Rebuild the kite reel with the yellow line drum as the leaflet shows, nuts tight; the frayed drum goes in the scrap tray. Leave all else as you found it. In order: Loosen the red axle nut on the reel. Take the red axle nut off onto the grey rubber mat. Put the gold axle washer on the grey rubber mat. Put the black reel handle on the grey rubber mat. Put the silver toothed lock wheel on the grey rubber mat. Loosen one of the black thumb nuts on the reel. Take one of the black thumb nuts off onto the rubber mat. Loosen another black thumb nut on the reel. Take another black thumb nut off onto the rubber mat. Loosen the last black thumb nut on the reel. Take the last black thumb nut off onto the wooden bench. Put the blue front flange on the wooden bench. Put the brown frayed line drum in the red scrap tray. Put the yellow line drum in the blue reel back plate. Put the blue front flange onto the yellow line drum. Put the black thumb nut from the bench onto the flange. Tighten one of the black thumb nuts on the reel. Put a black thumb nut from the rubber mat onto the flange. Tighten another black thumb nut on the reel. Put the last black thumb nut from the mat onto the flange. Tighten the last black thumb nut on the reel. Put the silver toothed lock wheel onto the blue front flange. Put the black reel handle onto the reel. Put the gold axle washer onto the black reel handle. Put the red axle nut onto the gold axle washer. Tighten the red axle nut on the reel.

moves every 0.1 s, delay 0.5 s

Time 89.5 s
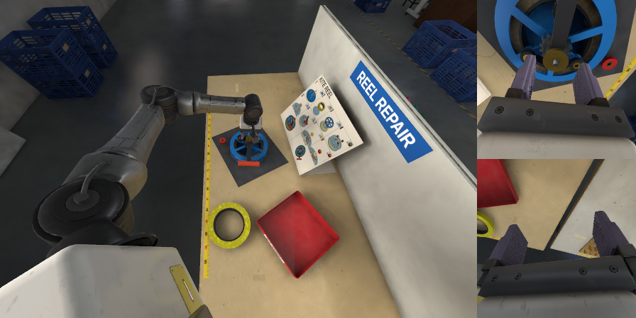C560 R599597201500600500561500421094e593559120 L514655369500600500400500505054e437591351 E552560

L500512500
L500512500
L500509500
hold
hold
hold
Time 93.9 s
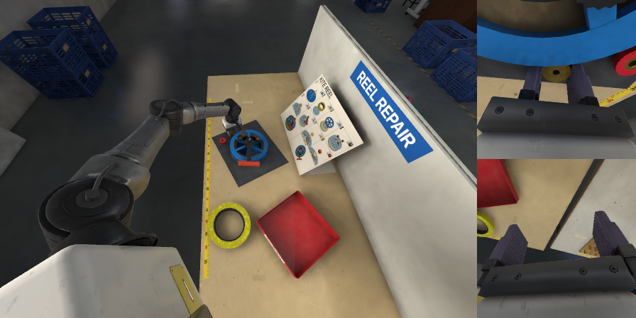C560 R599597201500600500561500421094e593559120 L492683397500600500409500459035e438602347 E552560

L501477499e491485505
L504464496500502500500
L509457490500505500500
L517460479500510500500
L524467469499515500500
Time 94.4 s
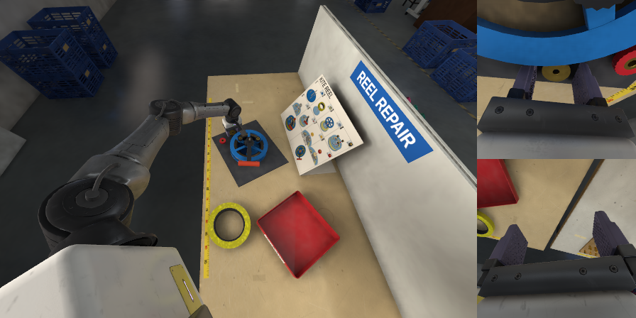C560 R599597200500600500561500421094e593559120 L492682397500600500409500459051e437601348 E552560

L528472463499518500500
L529474463500518500500
L529480462500518500500e510494503
L529488464499517500500e514497502
L522500472499513500500e515502501
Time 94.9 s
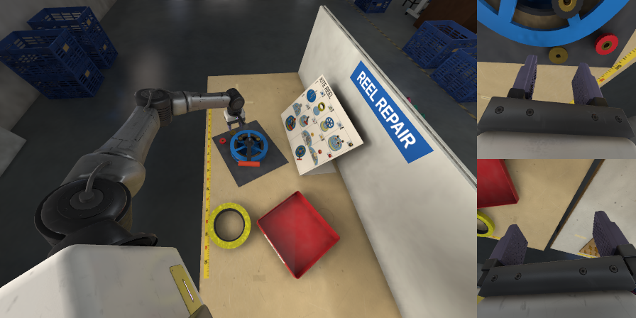C560 R599597201500600500561500421094e593559119 L497664391500600501405500469051e431593350 E552560

L514508482499509500500
L506508491
hold
L500500500500500500500
L500500501
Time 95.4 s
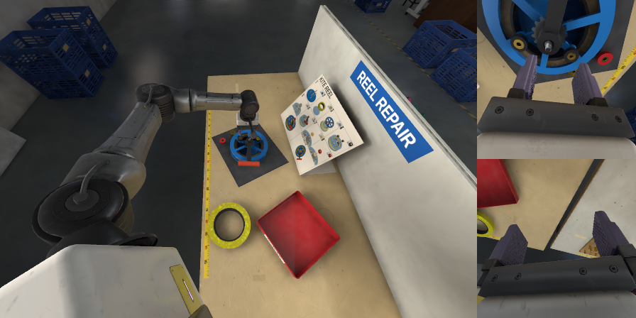C560 R599597201500600500561500421094e593559120 L512654372500600500400500500051e434589351 E552560

L500501500
L500506500
L500512500
L500517500
L500517501
L500516501
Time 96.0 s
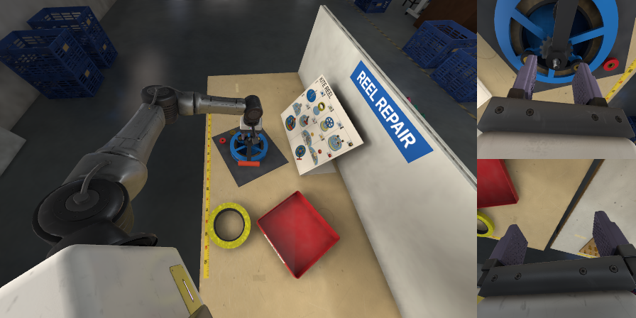C560 R599597201500600500561500421094e593559120 L514656369500600500400500505051e437590351 E552560

L500513500
L500508500
hold
hold
hold
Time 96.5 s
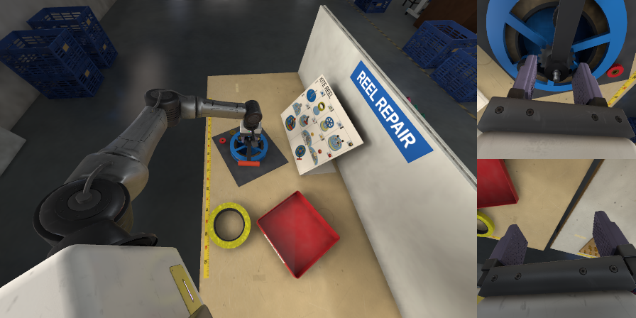C560 R599597201500600500561500421094e593559120 L514664369500600500400500505051e438594350 E552560

L500500500500500500460
L500500500500500500460
L500500500500500500460
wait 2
L500500500500500500460
L500500500500500500465
hold
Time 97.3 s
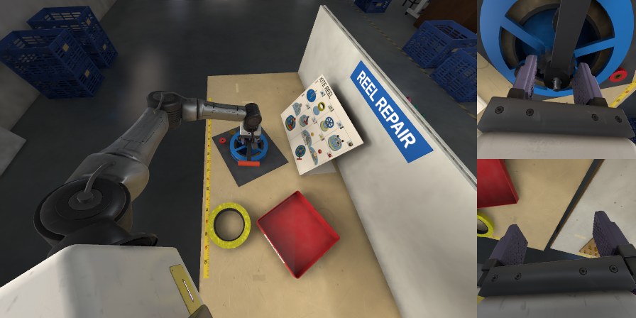C560 R599597201500600500561500421094e593559120 L514666369500600500400500505051e439595350 E552560

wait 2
L500490500
L500480500
L500472500
L501474497
L502484485500498500500
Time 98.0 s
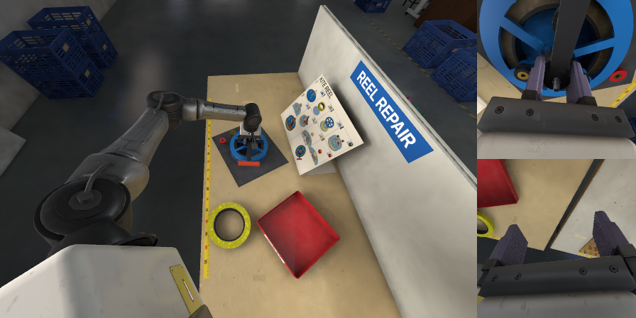C560 R599597201500600500561500421094e593559120 L514666369500600500400500505031e439595350 E552560

L502498470500497500500
L502512457500496500500e500504499
L503521452499496500500
L504524451499496500500
L504525451499495500500
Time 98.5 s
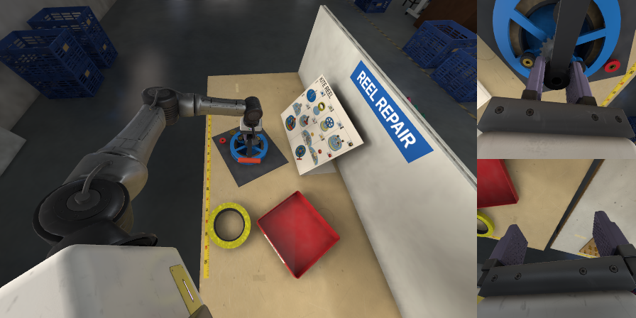C560 R599597201500600500561500421094e593559120 L514655368500600500400500505031e436591351 E552560

L504528454500495500500
L503531460500496500500
L502532476
L500531491
L500525499
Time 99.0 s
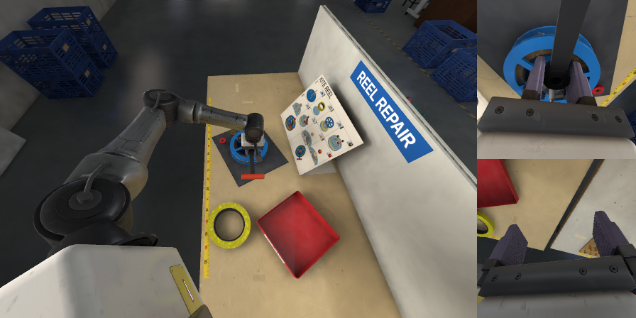C560 R599597201500600500561500421094e593559120 L516662348500600500400500498031e437595350 E552560

L500516501
L500507500
L500502500
hold
hold
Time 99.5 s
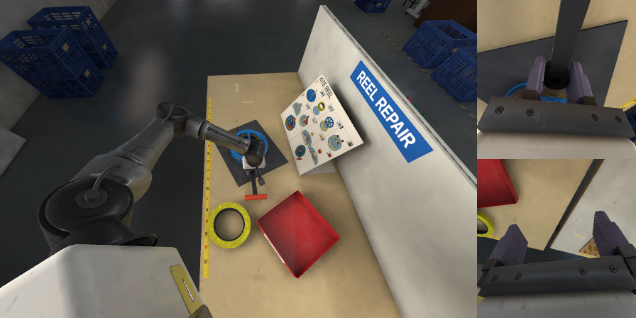C560 R599597201500600500561500421094e593559120 L517680332500600501400500492031e442606346 E552560

L500500500500500500535
hold
hold
hold
hold
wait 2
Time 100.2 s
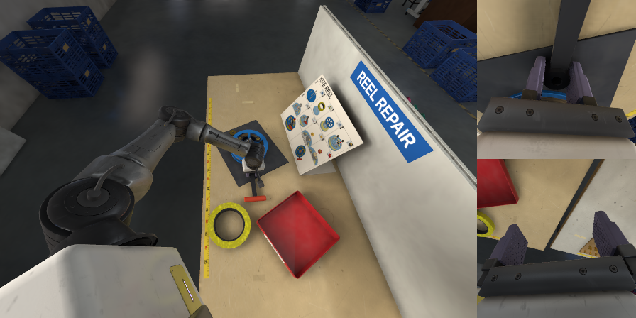C560 R599597201500600500561500421094e593559120 L517682332500600500400500493031e442607345 E552560

hold
L500496500
L500487500e499491504
L500478501
L500471503
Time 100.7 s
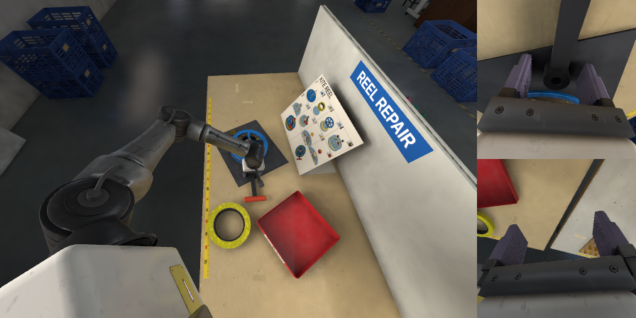C560 R599597201500600500561500421094e593559120 L517682332500600500400500493066e442607345 E552560

L499469512500501500500
L498470526500503500500
L497472538500504500500
L497473542500504500500
L496474543500504500500
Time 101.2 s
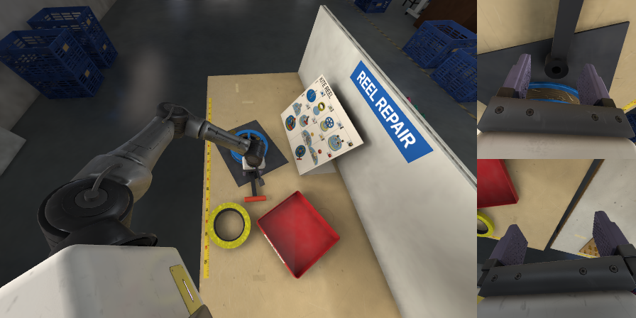C560 R599597201500600500561500421094e593559120 L517674332500600500400500493066e441602347 E552560

L497476543500504500500
L497483542500504500500
L497494539500504500500e502493502
L497507529e504497501
L499516514
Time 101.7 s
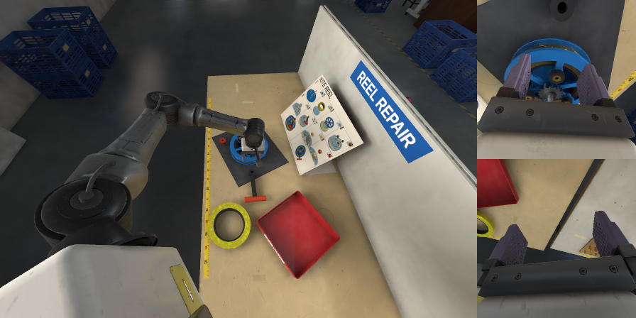C560 R599597201500600500561500421094e593559119 L516661348500600500400500498066e437595350 E552560

L500516503
hold
hold
hold
hold
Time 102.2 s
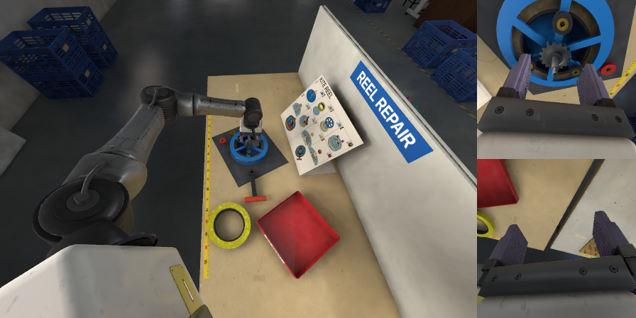C560 R599597201500600500561500421094e593559119 L514658367500600500400500504066e437591351 E552560

L500507500
L500513500
L500517499
L501516499
L500516500
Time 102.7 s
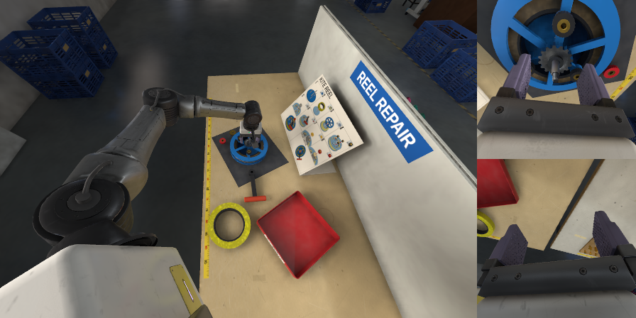C560 R599597201500600500561500421094e593559120 L514661367500600500400500504066e437592350 E552560

L500514500500501501500
L500508500
L500502500500500500500
hold
hold
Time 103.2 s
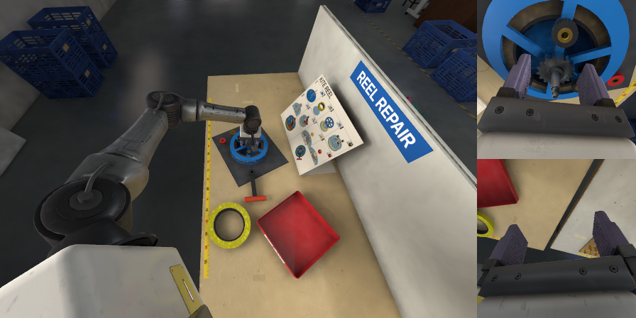C560 R599597201500600500561500421094e593559120 L514668366500600500400500504066e438596350 E552560

L500500500500500500460
L501500500500500500460
L500500500500500500460
L500500500
hold
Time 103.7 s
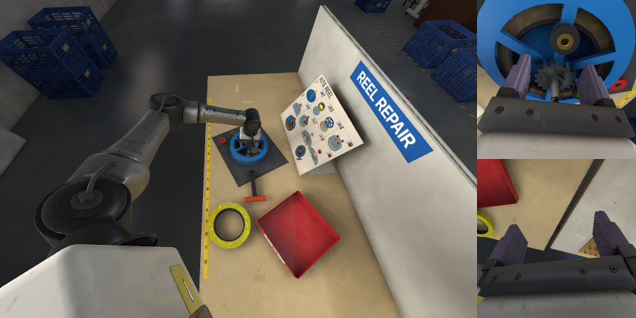C560 R599597201500600500561500421094e593559120 L514670366500600500400500505066e439597349 E552560

hold
L500500500500500500460
L500500500500500500460
L500500500500500500490
L500500500500500500490
L500500500500500500490
hold
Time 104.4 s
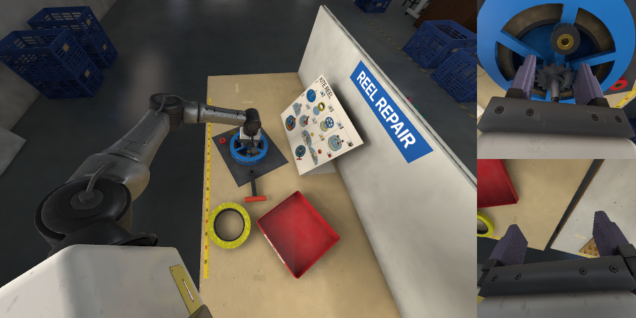C560 R599597201500600500561500421094e593559120 L514670366500600500400500505053e439597349 E552560

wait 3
L500490500
L500480500
L500474501
L500474500
L500473500
L502473500500503500500
L510479497500516500500
L519488493500531500500e517495502
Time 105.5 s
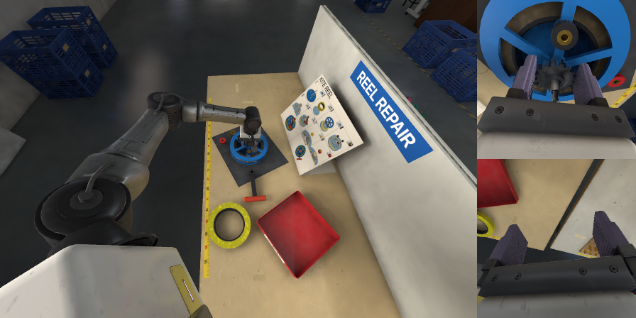C560 R599597201500600500561500421094e593559120 L514666366500600500400500505053e438595350 E552560

L526498491500541500500e525498501
L528505491500545500500e527502499
L528510490500547500500e529504498
L529513490500547500500
L529517491500547500500
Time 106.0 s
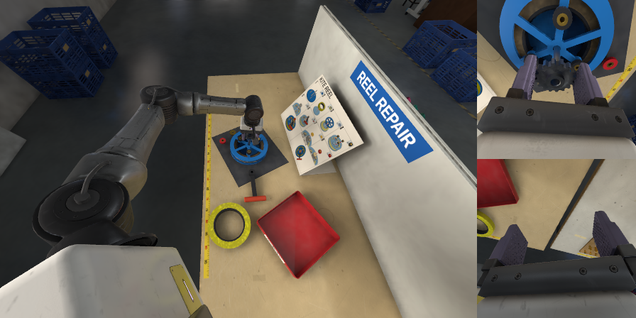C560 R599597201500600500561500421094e593559120 L517653366500600500402500520053e439590351 E552560

L528520491500547500500
L528522490500548500500
L528523490500547500500
L527526491500545499500
L524530492500540499500e529512486
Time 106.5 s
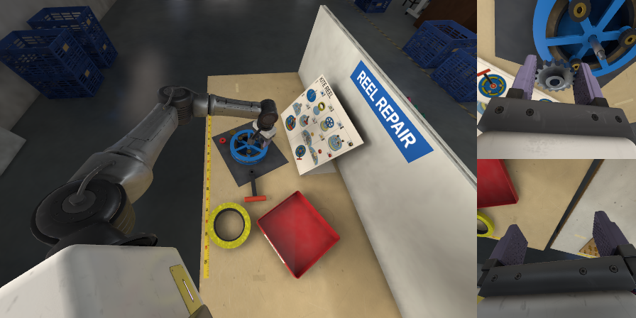C560 R599597201500600500561500421094e593559120 L531657361500600500448500585053e454592350 E552560

L515532495501526500500e523512487
L506530498501511500500e514512490
L500523500
L499515501
L500508501
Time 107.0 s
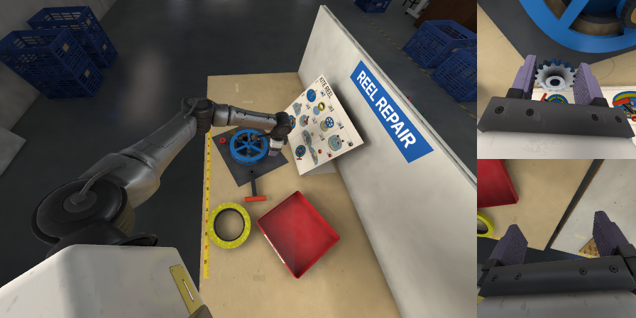C560 R599597201500600500561500421094e593559120 L545668356500600499521501598053e467598345 E552560

hold
L500500500
hold
L500500500500500500511
hold
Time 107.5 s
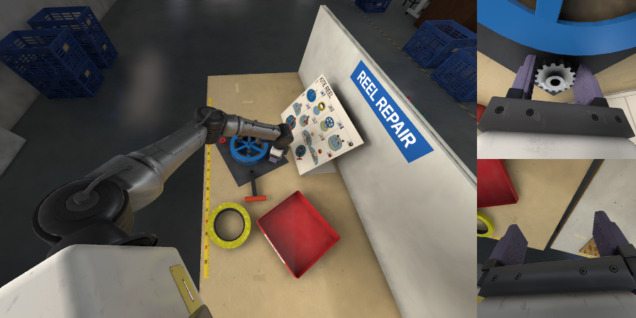C560 R599597201500600500561500421094e593559120 L548682355500600500543500590053e475604340 E552560

hold
hold
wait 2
L500499500
L500491500
L499480501500501500500
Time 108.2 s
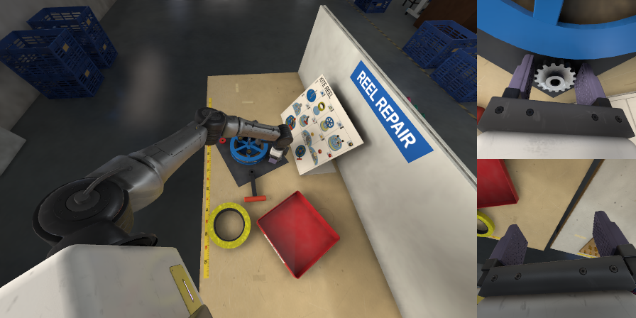C560 R599597201500600500561500421094e593559120 L548682355500600500543500590064e475604340 E552560

L495470503500506500500
L488465505500514500500
L477464511500526500500
L468466515499537500500
L462468518499543501500e463475516
L462470518500545500500
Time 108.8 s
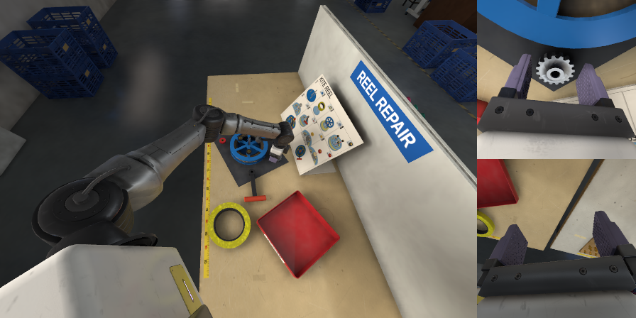C560 R599597201500600500561500421094e593559120 L548676355500600500545500590064e473602341 E552560

L462478518500546500500
L460488517499546501500
L460495518499546501500
L461497518500546500500
L462498517500545500500
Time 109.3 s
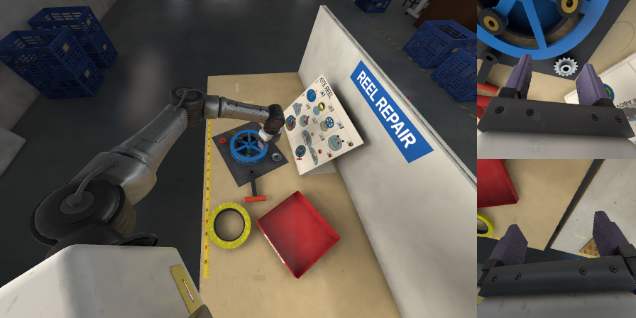C560 R599597201500600500561500421094e593559119 L532657363500600501590499543064e454588351 E552560

L464500516500542500500
L473504513500532500500e479494499
L482507508500521500500e490496500
L492505504500511500500
hold
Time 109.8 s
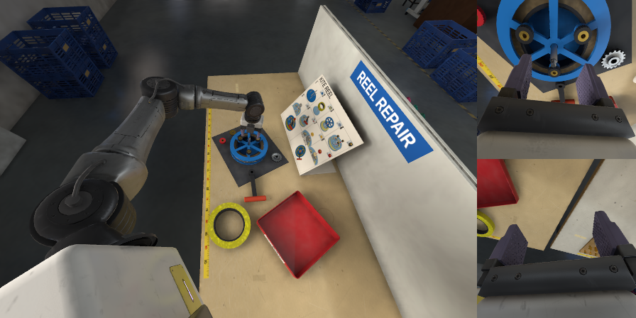C560 R599597201500600500561500421094e593559120 L511653372500600500593500463064e435584352 E552560

hold
hold
L500500500500500500478
hold
hold
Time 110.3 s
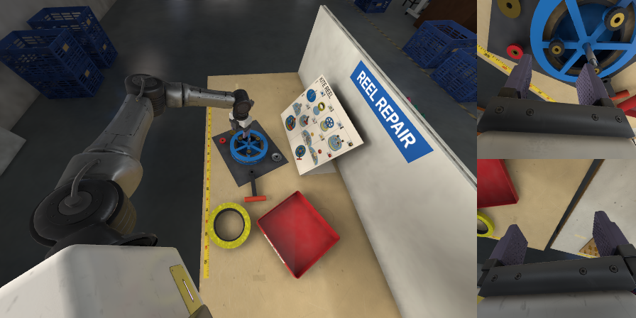C560 R599597201500600500561500421094e593559120 L503655376500600500574500433064e429582352 E552560

hold
hold
hold
L500504500
L500511500
L500518500
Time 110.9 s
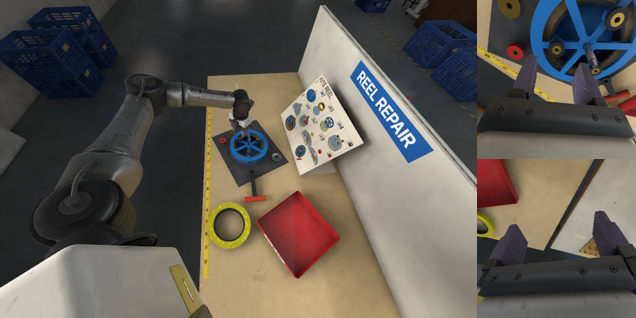C560 R599597201500600500561500421094e593559120 L503655376500600500574500433042e429582352 E552560

L500520500
L500520500
L500520500
L500519500
L500518500
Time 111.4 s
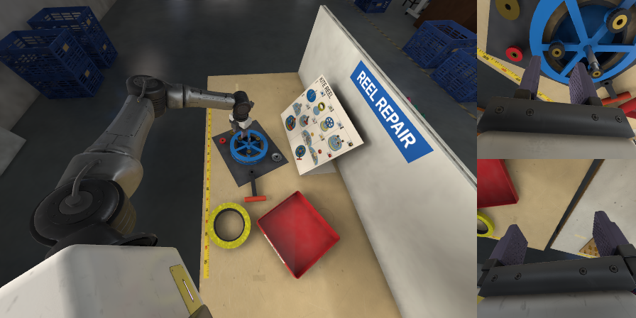C560 R599597201500600500561500421094e593559120 L503659376500600500574500433042e430584352 E552560

L500513500
L500506500
hold
hold
L500500500
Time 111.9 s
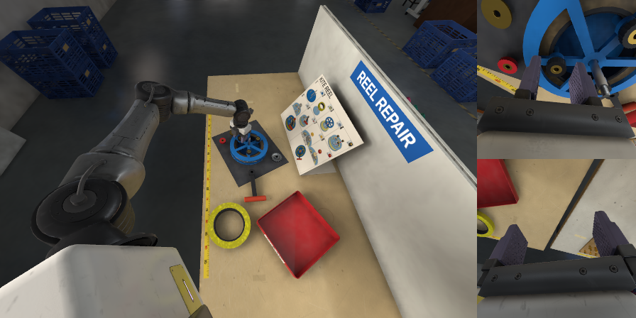C560 R599597201500600500561500421094e593559120 L503668376500600500574500433042e433588351 E552560

L500500500500500500460
L500500500500500500460
L500500500500500500460
hold
hold
L500500500500500500463
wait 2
L500501500
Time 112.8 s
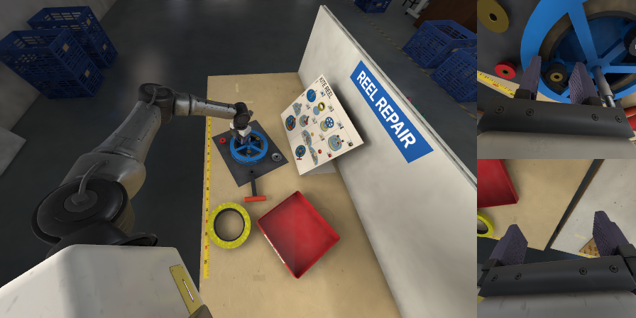C560 R599597201500600500561500421094e593559120 L503671376500600500574500433037e433589351 E552560

L500502500
L500502500500487500500
L500502500500463500500
L500502500500445500500e501501500
L500502500500439500500
L500502500500439500500
L500501500500439500500
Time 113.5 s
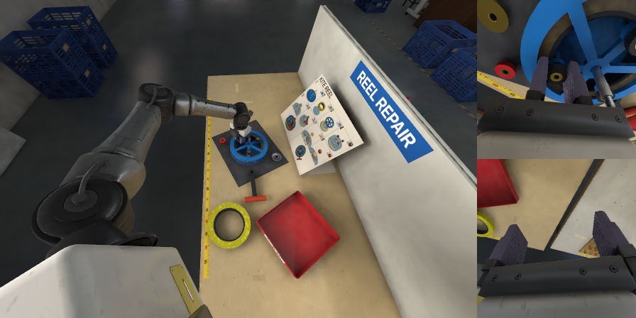C560 R599597201500600500561500421094e593559120 L503671376500600500575500434025e433589351 E552560

L500501500500438500500e501501500
L500500500500438500500
L500500500500438500500
L500500500500439500500
L501500500500439500500
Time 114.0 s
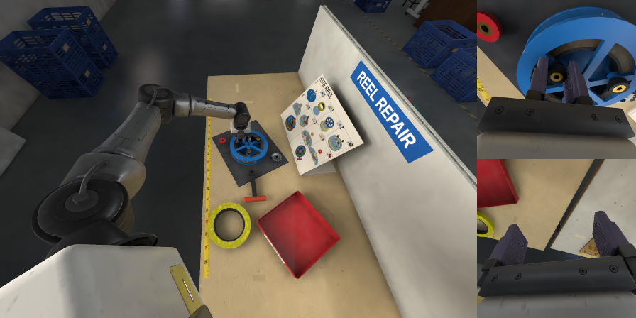C560 R599597201500600500561500421094e593559120 L503671376500600500599500514025e433590351 E552560

L501500500500439500500e501500500
L501500500500439500500
L501500500500439500500
L501500501500439500500
L500500501500439500500
